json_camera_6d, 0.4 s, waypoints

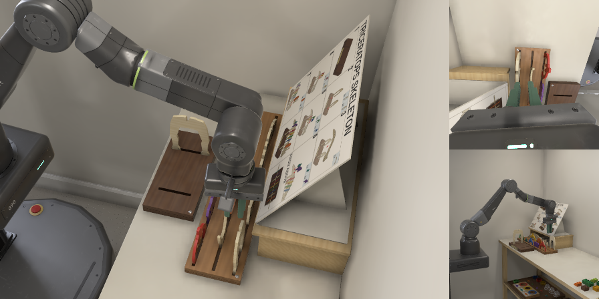R 19 124 1088, -1 65 76, -99 -9 7, 16. Camera 1072, 0 -65 -76
{"arm": {"position": [0.019, 0.124, 1.088], "rotation": [-0.115, 0.755, -0.645, -0.993, -0.091, 0.071], "gripper": 0.016}}

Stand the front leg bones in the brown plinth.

{"arm": {"position": [0.030, 0.148, 1.077], "rotation": [-0.252, 0.735, -0.629, -0.968, -0.195, 0.159], "gripper": 0.016}}
